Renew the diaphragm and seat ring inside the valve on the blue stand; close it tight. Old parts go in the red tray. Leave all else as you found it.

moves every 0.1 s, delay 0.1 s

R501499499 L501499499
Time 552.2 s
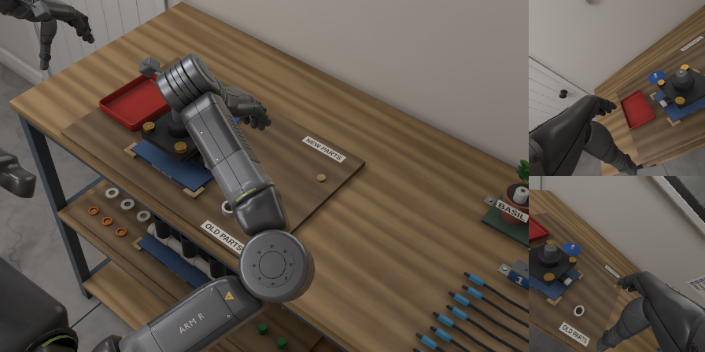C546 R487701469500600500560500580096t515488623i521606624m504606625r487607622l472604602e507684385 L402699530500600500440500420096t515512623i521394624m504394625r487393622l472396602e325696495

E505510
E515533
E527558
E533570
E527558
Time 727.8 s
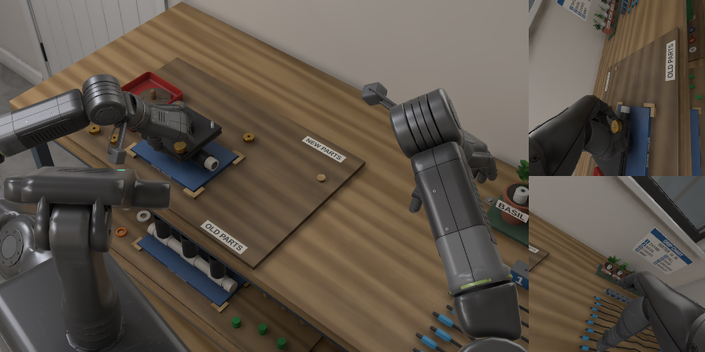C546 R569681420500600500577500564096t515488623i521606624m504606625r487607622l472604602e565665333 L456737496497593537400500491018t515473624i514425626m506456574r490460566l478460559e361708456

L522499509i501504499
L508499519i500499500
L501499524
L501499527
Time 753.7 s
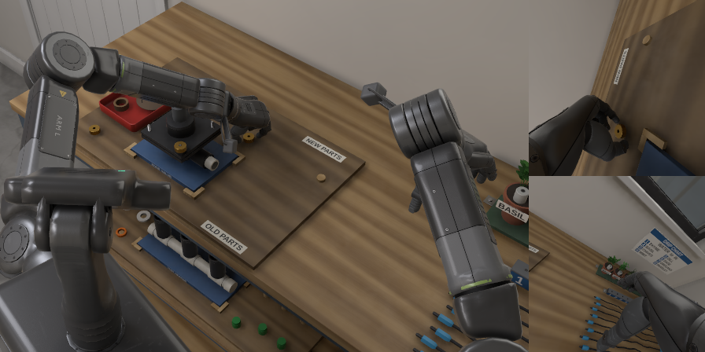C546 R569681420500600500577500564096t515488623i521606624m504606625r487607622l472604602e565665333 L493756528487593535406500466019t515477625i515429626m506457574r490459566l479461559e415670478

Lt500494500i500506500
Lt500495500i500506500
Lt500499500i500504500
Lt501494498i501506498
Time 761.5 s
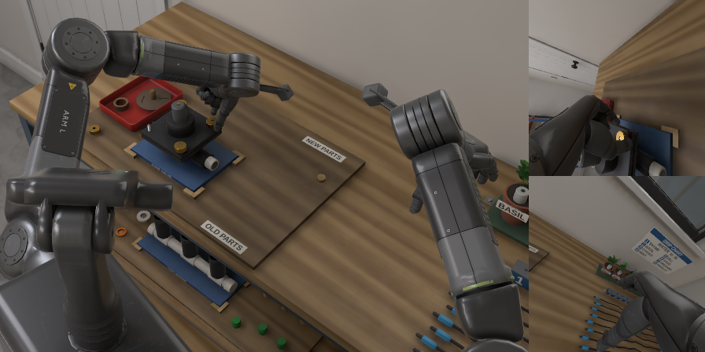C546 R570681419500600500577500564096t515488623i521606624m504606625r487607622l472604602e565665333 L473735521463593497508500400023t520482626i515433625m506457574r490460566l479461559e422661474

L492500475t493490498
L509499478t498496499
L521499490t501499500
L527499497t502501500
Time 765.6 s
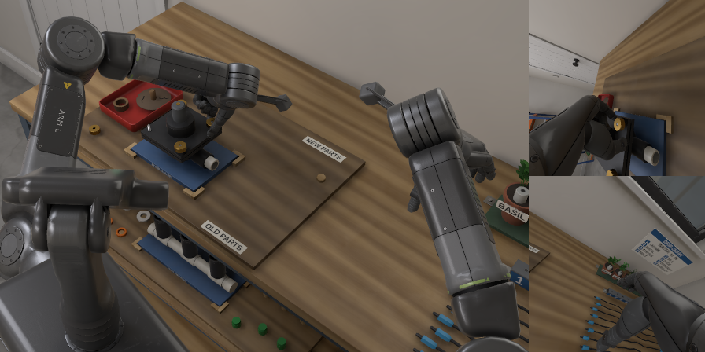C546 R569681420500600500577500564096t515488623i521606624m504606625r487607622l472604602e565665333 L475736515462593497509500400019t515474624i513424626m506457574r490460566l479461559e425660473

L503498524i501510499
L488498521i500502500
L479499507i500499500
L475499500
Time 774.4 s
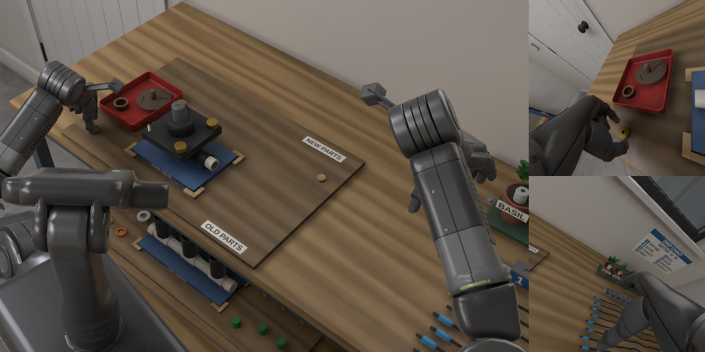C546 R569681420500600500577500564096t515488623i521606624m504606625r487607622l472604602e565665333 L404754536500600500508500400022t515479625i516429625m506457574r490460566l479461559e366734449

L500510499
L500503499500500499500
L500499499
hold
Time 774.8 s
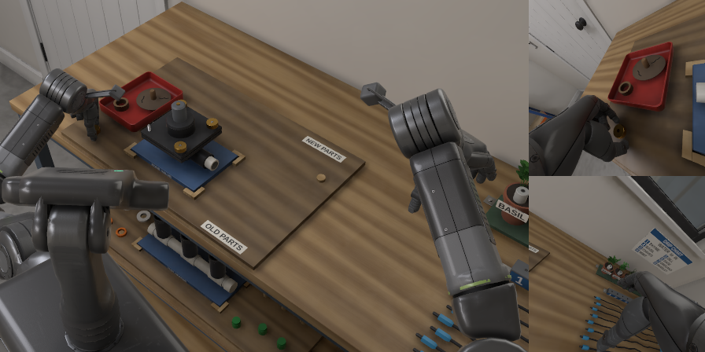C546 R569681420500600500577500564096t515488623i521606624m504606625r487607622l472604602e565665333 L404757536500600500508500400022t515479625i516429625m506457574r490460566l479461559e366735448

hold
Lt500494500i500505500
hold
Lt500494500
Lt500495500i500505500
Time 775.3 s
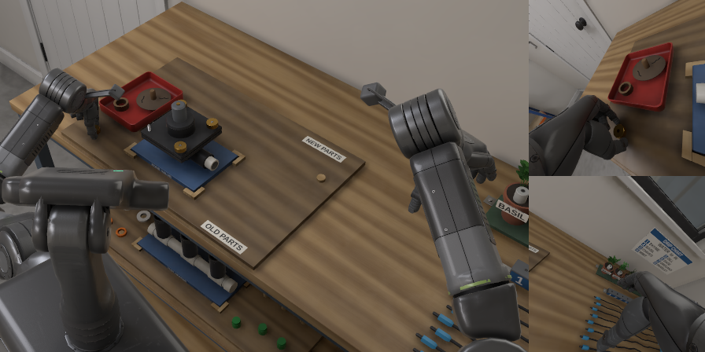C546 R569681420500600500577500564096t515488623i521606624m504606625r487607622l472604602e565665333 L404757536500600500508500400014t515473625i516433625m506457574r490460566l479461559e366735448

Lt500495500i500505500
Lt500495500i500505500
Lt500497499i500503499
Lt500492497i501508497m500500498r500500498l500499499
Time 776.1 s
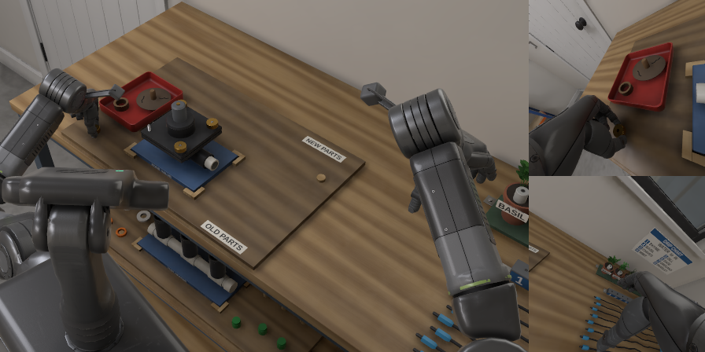C546 R569681420500600500577500564096t515488623i521606624m504606625r487607622l472604602e565665333 L404757536500600500508500400009t515470624i516437625m506456571r490460563l479461556e366735448

L506484496m500500497l501499498
L515475491m500500497r500500497l500500498
L526467485
L536465480m500500497r500499497l500500498
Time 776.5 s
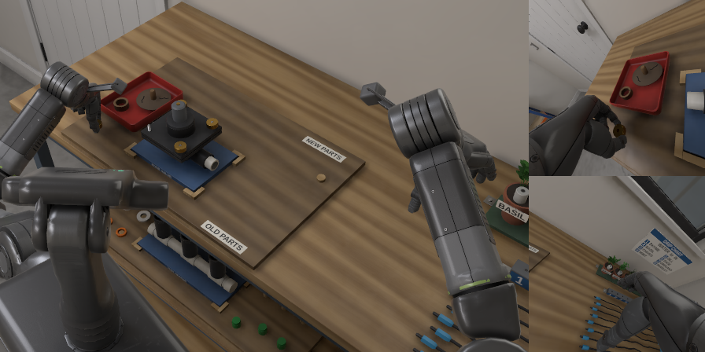C546 R569681420500600500577500564096t515488623i521606624m504606625r487607622l472604602e565665333 L407750534501600500508500400009t515470624i516437625m507456567r490460560l479460554e366733450

L542465476e504475519
L545468475m500500497l500499498
L546469475
L546471475m500499498r499499499l500499499
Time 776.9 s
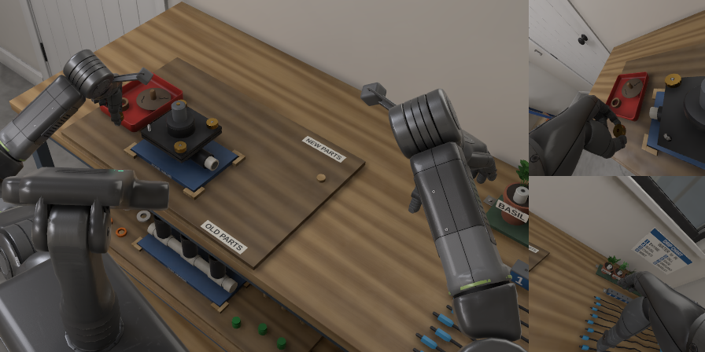C546 R569681420500600500577500564096t515488623i521606624m504606625r487607622l472604602e565665333 L426736524500600501508501400009t515470624i516437625m507456564r490459557l478460551e369721459

L541474476
L533479480
L522486486r500498499l500499500
hold
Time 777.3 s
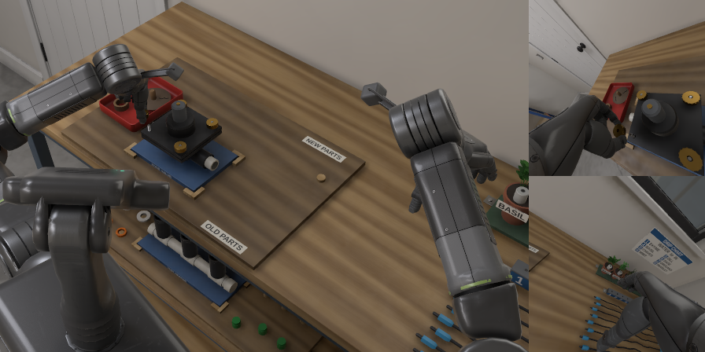C546 R569681420500600500577500564096t515488623i521606624m504606625r487607622l472604602e565665333 L439728517500600500509501400009t515470624i516437625m507455563r490458557l478459551e370707465

hold
L500499499
hold
L501499498
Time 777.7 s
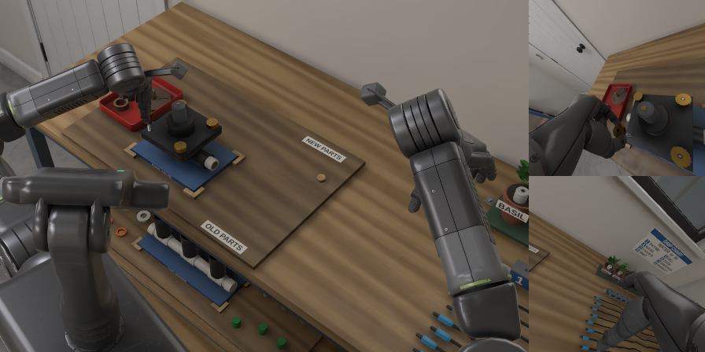C546 R569681420500600500577500564096t515488623i521606624m504606625r487607622l472604602e565665333 L440728516500600500508500400009t515470624i516437625m507455563r490457556l478458551e370701465

L501504498
L501509498
L500513498
L500513498
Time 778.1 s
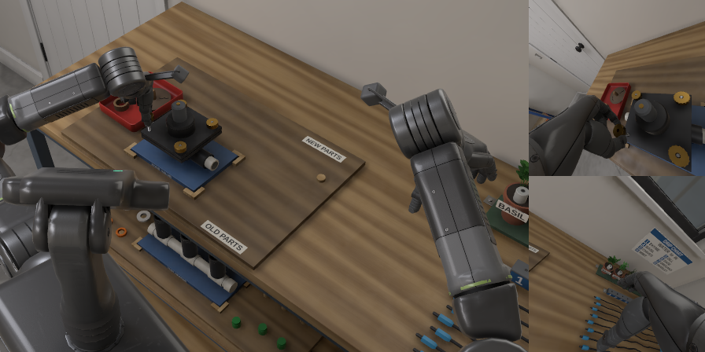C546 R569681420500600500577500564096t515488623i521606624m504606625r487607622l472604602e565665333 L441731516500600500508500400009t515470624i516437625m507455563r490457556l478458551e370704465

L500512498
L500510499
L500505499
hold
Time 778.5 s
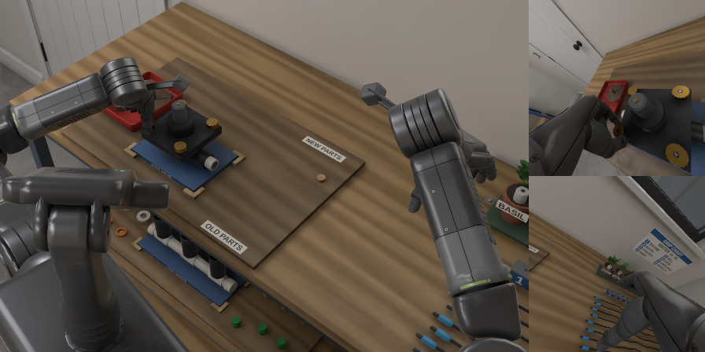C546 R569681420500600500577500564096t515488623i521606624m504606625r487607622l472604602e565665333 L441736516500600500508500400009t515470624i516437625m507455563r490457556l478458551e370708464

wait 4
L500498500
hold
hold
L500499499500499500500t502489497i501509497
L500499499500498500500t500496499i500503499e500491501
Lt500501500i500499500e500491501
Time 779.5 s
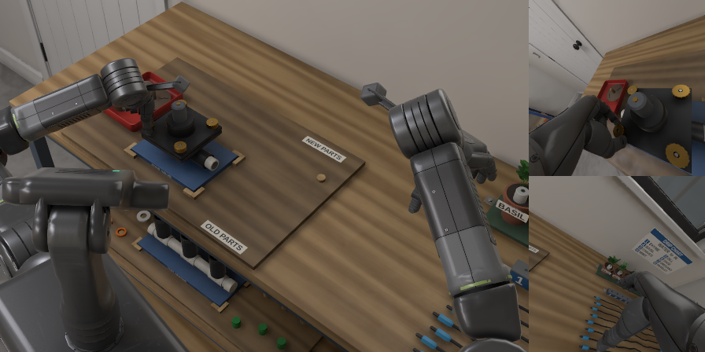C546 R569681420500600500577500564096t515488623i521606624m504606625r487607622l472604602e565665333 L441736516500600500509500400009t515470624i516437625m507455563r490457556l478458551e370708465

Lt500501500i500499500
Lt500502500i500498500
L499498499
L492498499500501500500
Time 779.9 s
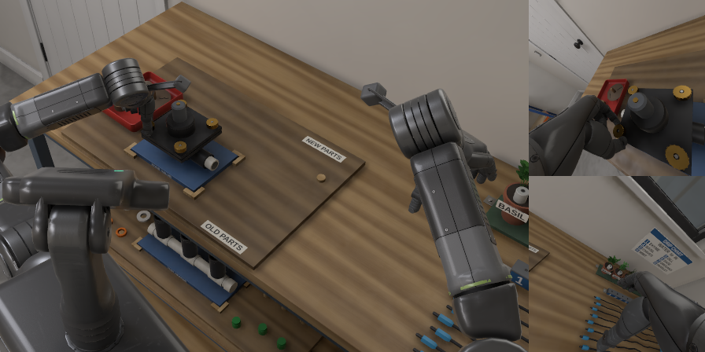C546 R569681420500600500577500564096t515488623i521606624m504606625r487607622l472604602e565665333 L441736516500600500510500401013t515473624i516435625m507455563r490457556l478458551e370705465

L484498497
L485499490
L494498485t500501500m500501503r500501502l500501501
L509498489i500499500m500501506r500500504l500500503
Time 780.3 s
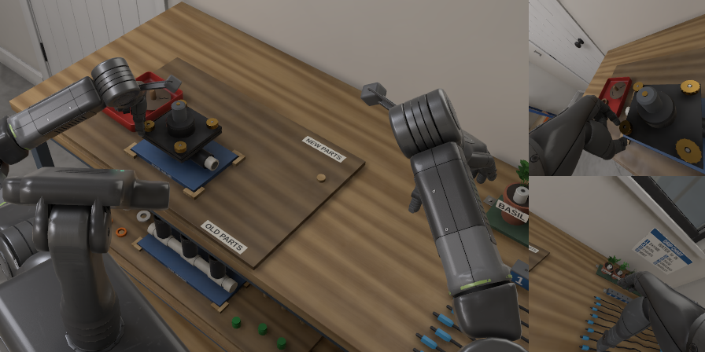C546 R569681420500600500577500564096t515488623i521606624m504606625r487607622l472604602e565665333 L436736514501600500509500400014t515473624i516434625m507455563r490457556l478458551e369716462

L520498497500501501500m500500507r500501505l500501504
L525498500i500499500m500500503r500501503
L526499498500501500500i501505500m500500502r500500502e503424510
L517499507i501509499m500500502r500500502l501500502e506426505
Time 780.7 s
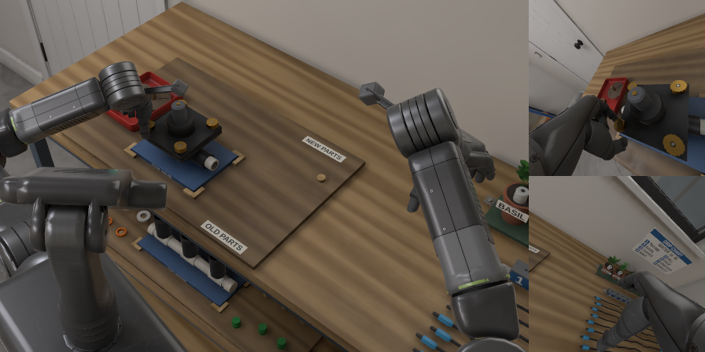C546 R569681420500600500577500564096t515488623i521606624m504606625r487607622l472604602e565665333 L442735513500600500509500400019t515474624i514425626m507456569r490458561l478459555e370697466

L506498523i501509499e508446502
L493498524i500502500m500500502r500500502e499503500
L482499512i500499500m500500502l500500501e491560497
L477501501i500498500m499500502r500500502l500500501
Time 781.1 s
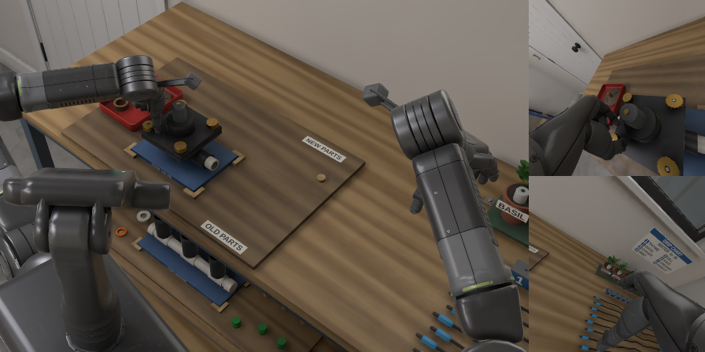C546 R569681420500600500577500564096t515488623i521606624m504606625r487607622l472604602e565665333 L444735520500600500508500400015t516475624i515434625m507456571r490458563l478459557e371694466

L473500500m499500502r500501501
L478500490t490495499r500501501l500501501
L488501475t488489498m500500501r500501501
L505500474t495490498
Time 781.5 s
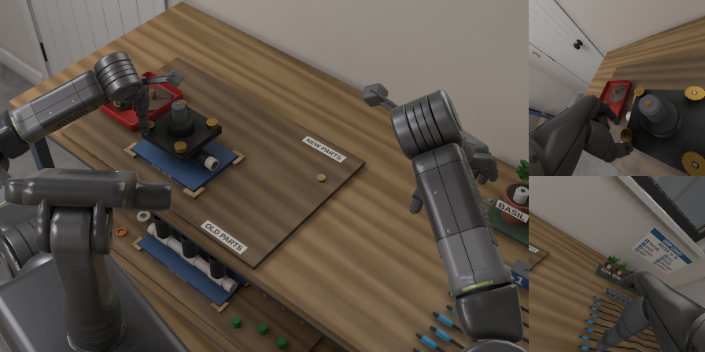C546 R569681420500600500577500564096t515488623i521606624m504606625r487607622l472604602e565665333 L436735517500600500509500400018t515477625i515432625m506457573r490459565l478460558e370716462

L518498487t500498500r500501501l501500501
L525497497t503501501l501500501
L526497498
L520498503i501507499e503418506
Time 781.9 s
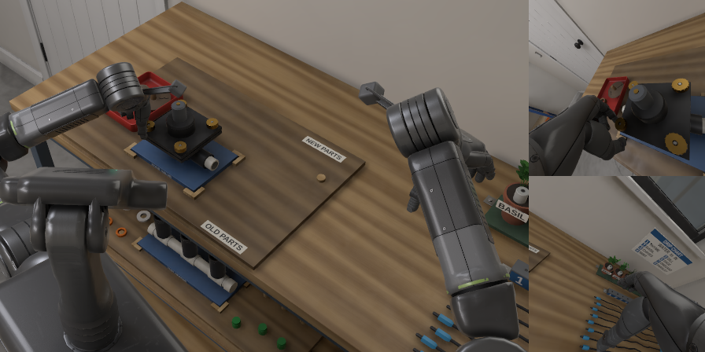C546 R568681420500600500577500564096t515488623i521606624m504606625r487607622l472604602e565665333 L440736513500600500509500400017t514473624i514426626m506457574r490460566l479460559e370708464

L509498518i501509499e506434502
L497499526i500504500e504480501
L486499516i500501500e494545500
L479499504i500499500e492581495
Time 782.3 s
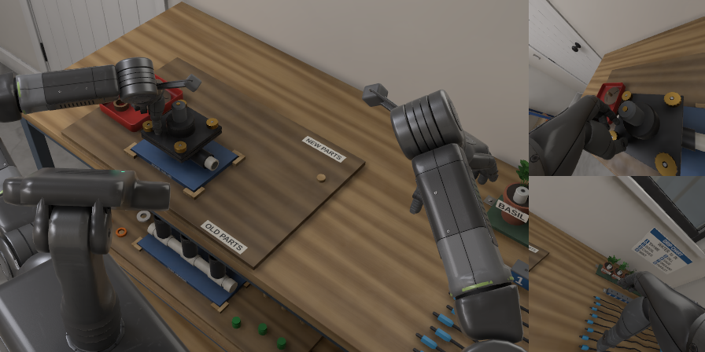C546 R569681420500600500577500564096t515488623i521606624m504606625r487607622l472604602e565665333 L444735519499600500508500400015t516474625i515433625m506457574r490460566l479460559e371691466

L475499500e496577491
L475500494t492497499
L484500479t488491498
L499500473t491487498
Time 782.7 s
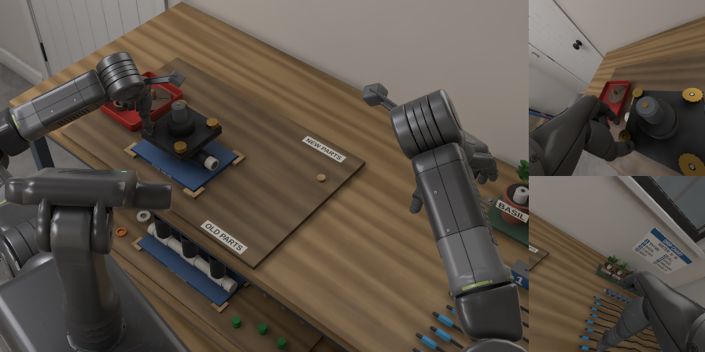C546 R569681420500600500577500564096t515488623i521606624m504606625r487607622l472604602e565665333 L436735518500600500509500400020t517479625i515433625m506456574r490460566l479460559e370716462

L515498483t499497499
L524497495t502500500
L526497498t502502501e503437513
L523499499e503419508
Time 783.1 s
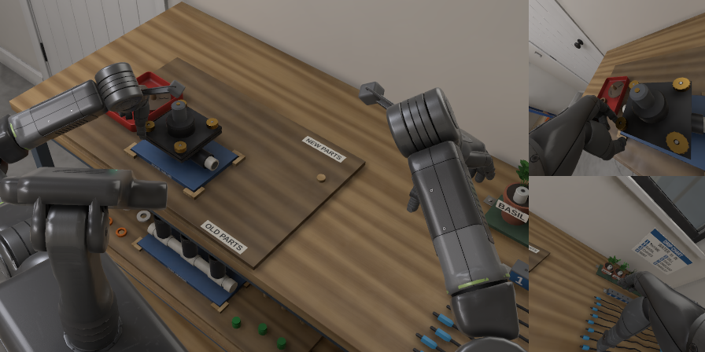C546 R569681420500600500577500564096t515488623i521606624m504606625r487607622l472604602e565665333 L441736513500600500509500400017t514473624i514426626m506456574r490460566l479460559e370703465

L512499513t501501500i501508499
L500498526
L488498520i500501500
L480499506e492575496
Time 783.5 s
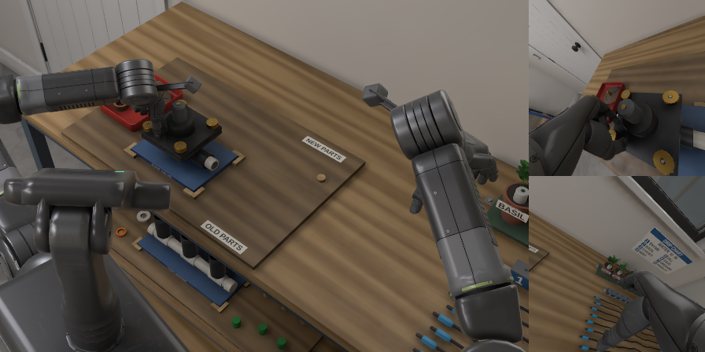C546 R569681420500600500577500564096t515488623i521606624m504606625r487607622l472604602e565665333 L444735519499600500509500400015t515474624i515433625m506457574r490460566l479460559e371688466

L477500499t498499500e495582492
L473500497t494498500
L481500484t488494500
L494501473t488488498
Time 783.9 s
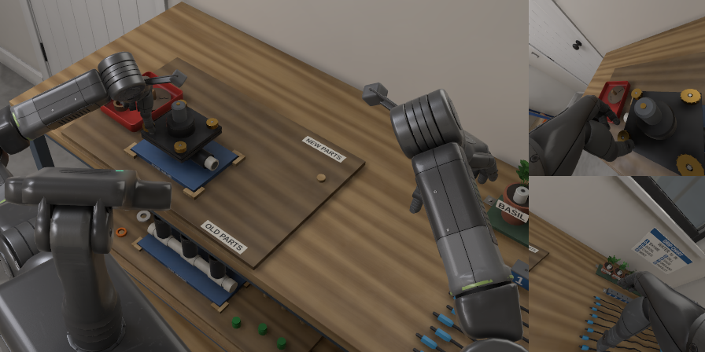C546 R569681420500600500577500564096t515488623i521606624m504606625r487607622l472604602e565665333 L437735519500600500509500400023t518482625i515433625m506457574r490460566l479460559e370714462

L511500479t497494499
L522498492t501499500
L526497498t503501500e503444514
L525498497e503421511
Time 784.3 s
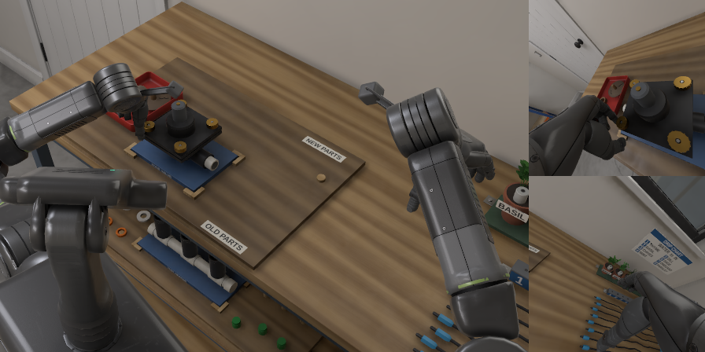C546 R568681420500600500577500564096t515488623i521606624m504606625r487607622l472604602e565665333 L439736513500600500509500400016t513473624i514428626m506456574r490460566l479460559e370711463

L515498508i501508499e504424504
L504498524i501507499e508450502
L491498524i500501500e499508500
L482499511e492565497
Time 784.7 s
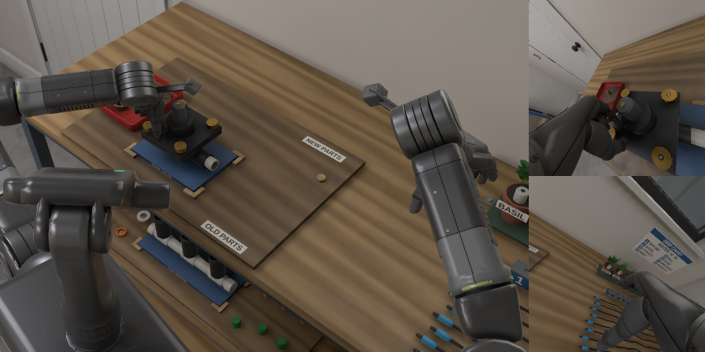C546 R569681420500600500577500564096t515488623i521606624m504606625r487607622l472604602e565665333 L445736518499600500509500400014t515474624i516433625m506457574r490460566l479460559e372686466

L477499500
L473500500
L478500502t489496500
L486500503t488488499
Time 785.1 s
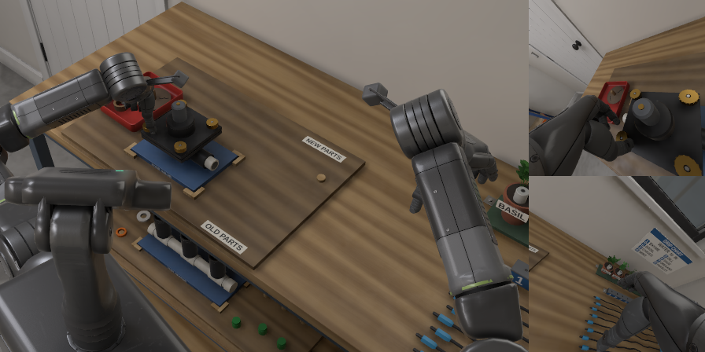C546 R569681420500600500577500564096t515488623i521606624m504606625r487607622l472604602e565665333 L437736519501600499508499400026t521485625i515432626m506457574r490460566l479460559e370713463

Lt494487498
Lt500496499
Lt502501500
Lt503503501
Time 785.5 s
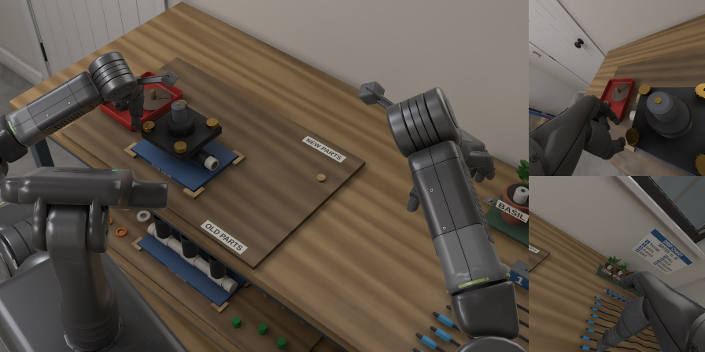C546 R569681421500600500577500564096t515488623i521606624m504606625r487607622l472604602e565665333 L435736521500600500509500400012t512472624i515432626m506457574r490460566l479460559e370713463

hold
L500498498
hold
hold
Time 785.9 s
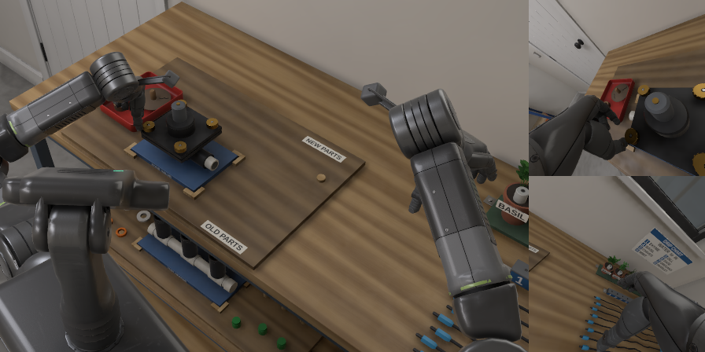C546 R569681420500600500577500564096t515488623i521606624m504606625r487607622l472604602e565665333 L435736520500600500508500400015t515474625i515432626m506457574r490460566l479460559e370713463

L501499498
hold
hold
L501498482
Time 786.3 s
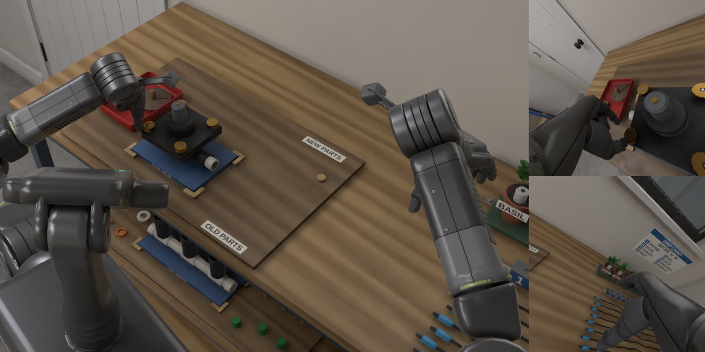C546 R569681420500600500577500564096t515488623i521606624m504606625r487607622l472604602e565665333 L435736520500600500508500400015t515475625i515432626m506457574r490460566l479460559e370713463

L504498469
L512499474
L520498491
L524498499e502446513
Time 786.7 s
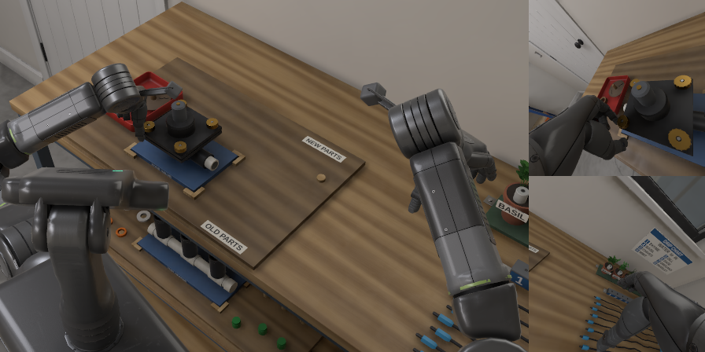C546 R569681420500600500577500564096t515488623i521606624m504606625r487607622l472604602e565665333 L439736512500600501509501400018t515475625i514427626m506456574r490460566l479460559e370712463

L526499498e502420510
L518499507i501509499
L506498523i501509499
L492498524i500502500e500503500
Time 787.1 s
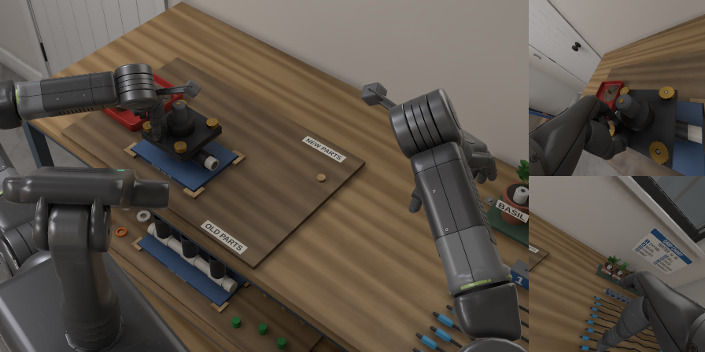C546 R570681420500600500577500564096t515488623i521606624m504606625r487607622l472604602e565665333 L446736516499600500508500400015t515475625i515433626m506457574r490460566l479460559e372684466

L482499512i500499500e493560498
L477500501e492587493
L474500500e495572489
L478500490t492495499
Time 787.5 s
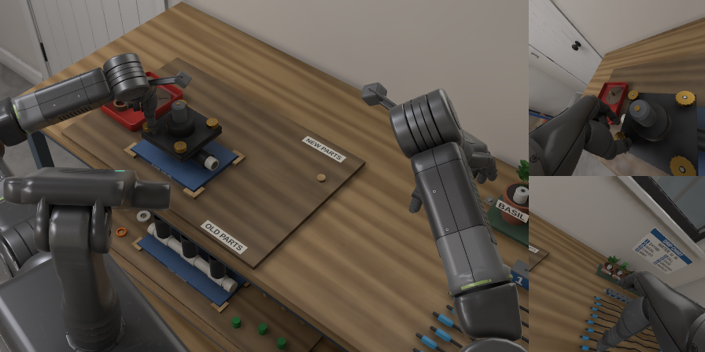C546 R569681420500600500577500564096t515488623i521606624m504606625r487607622l472604602e565665333 L439736519501600499508499400024t523483626i515432626m506456574r490460566l479460559e370709464

L488500475t490489498
L505499474t495491498
L518498487t500498500
L525497497t502501501
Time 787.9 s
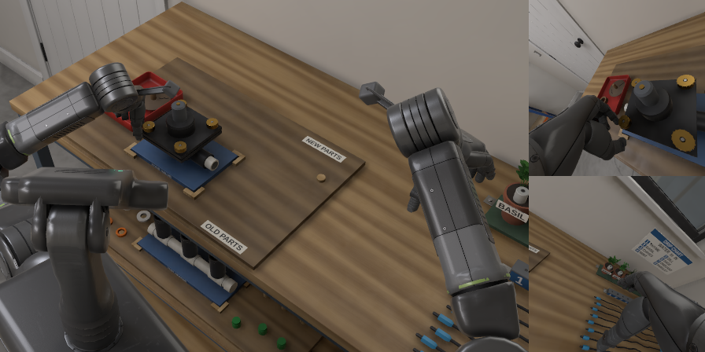C546 R568681420500600500577500564096t515488623i521606624m504606625r487607622l472604602e565665333 L438736512500600500509500400015t513472624i514428626m506456574r490460566l479460559e370713463

L526497498i501504499
L520498502t501501500i501508499e506420507
L509498518i501510499
L497498526i500503500
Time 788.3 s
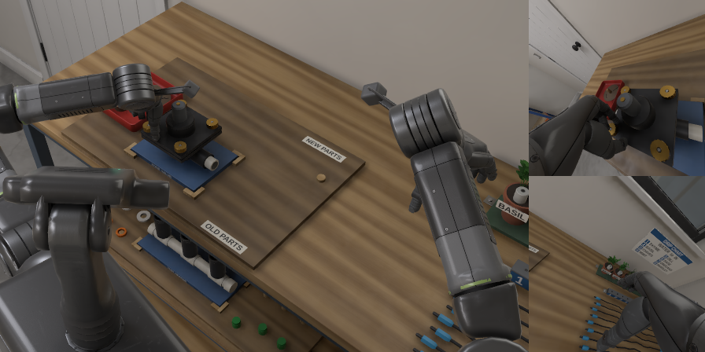C546 R569681420500600500577500564096t515488623i521606624m504606625r487607622l472604602e565665333 L446736515499600500509500400015t515474625i515433625m506457574r490460566l479460559e372685466

L485498516i499500500e494545499
L478499504i499498500e490583494
L475500500i500499500
L475500494t493498499
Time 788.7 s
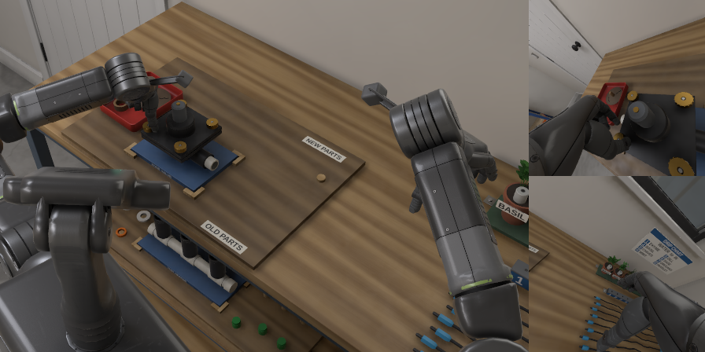C546 R569681420500600500577500564096t515488623i521606624m504606625r487607622l472604602e565665333 L441736519501600500508500400019t523478625i515432625m506457574r490460566l479460559e370700465

L485500479t488492499
L500499473t492488498
L515499483t499497500
L524498495t502500500
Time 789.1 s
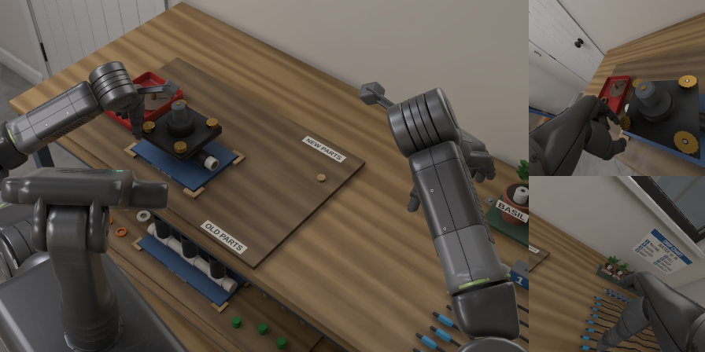C546 R568681420500600500577500564096t515488623i521606624m504606625r487607622l472604602e565665333 L437736512500600500509500400015t512473624i515430626m506456574r490460566l479460559e370714462

L526497498e503436513
L523498499i502507499e503419508
L512498513t501501500i501509498e506432503
L500498526i500505499e508465502
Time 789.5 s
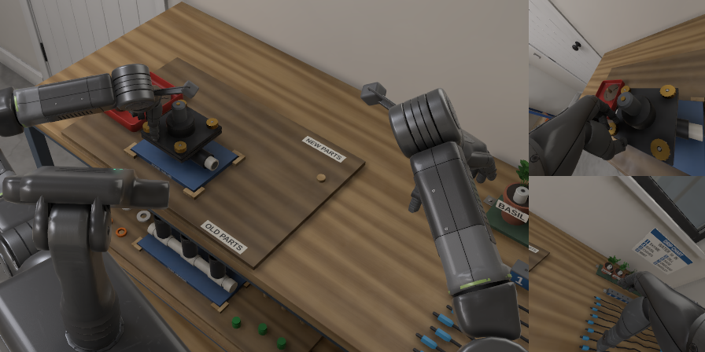C546 R569681420500600500577500564096t515488623i521606624m504606625r487607622l472604602e565665333 L446736514499600500508500400015t515474624i516432625m506457574r490460566l479460559e372686466

L488498520i499500500e496526499
L480499507e492574496
L477500499e494582492
L474500497t494498500
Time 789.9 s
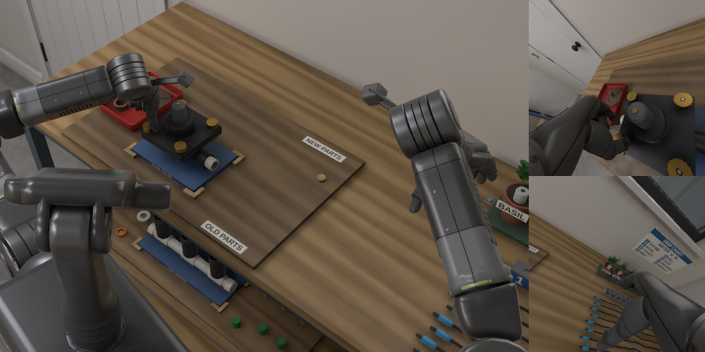C546 R569681420500600500577500564096t515488623i521606624m504606625r487607622l472604602e565665333 L442736519501600500508500400018t522477625i515432625m506457574r490460566l479460559e370697466

L481500483t489494499
L494500473t489488498
L511499479t497495499
L522497492t501500500
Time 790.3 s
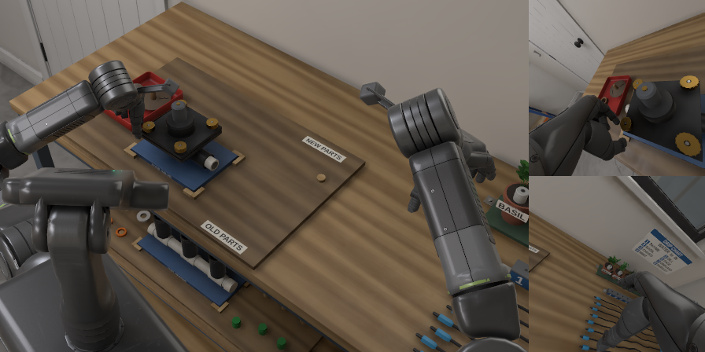C546 R569681420500600500577500564096t515488623i521606624m504606625r487607622l472604602e565665333 L436736513500600500509500400014t512473624i515432625m506457574r490460566l479460559e369716461

L525497498
L525498497t502501500i501506499e502422510
L516498508i502509499e505424504
L505498524i502508499
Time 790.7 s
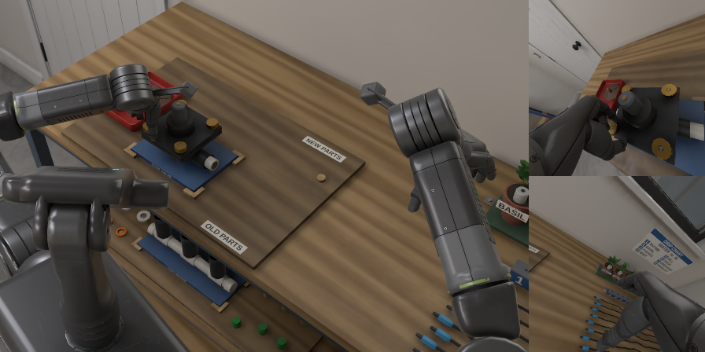C546 R569681420500600500577500564096t515488623i521606624m504606625r487607622l472604602e565665333 L445736513499600500508500400015t514474624i515431625m506457574r490460566l479460559e371688466

L491499524i500502500e499508500
L482499510i499499500e491565497
L477499500e492585493
L473500500t496499500e496570489
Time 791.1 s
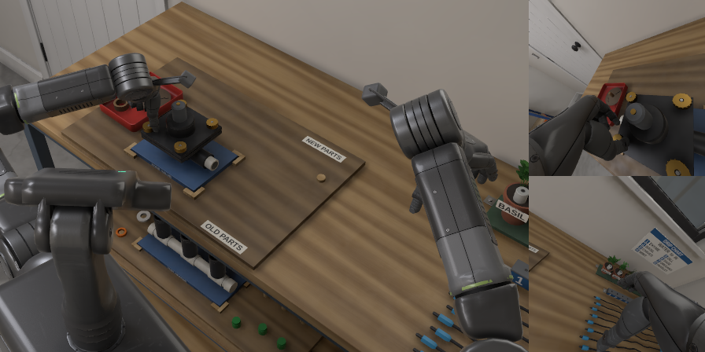C546 R569681420500600500577500564096t515488623i521606624m504606625r487607622l472604602e565665333 L441736519501600500508500400017t524476624i515433625m506457574r490460566l479460559e370703465

L477500501t490498500
L486499502t488490499
Lt491487498
Lt498494499
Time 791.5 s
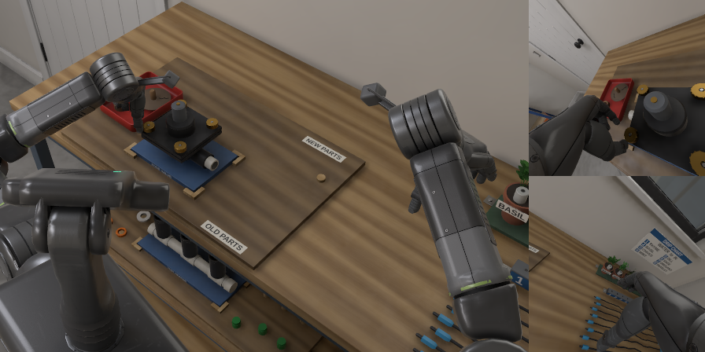C546 R569681420500600500577500564096t515488623i521606624m504606625r487607622l472604602e565665333 L435736520500600500509500400015t513474624i515432625m506457574r490460566l479460559e369713463

Lt502500500
hold
L500497498t502504500i500498500
L499490498t501509500i500492500
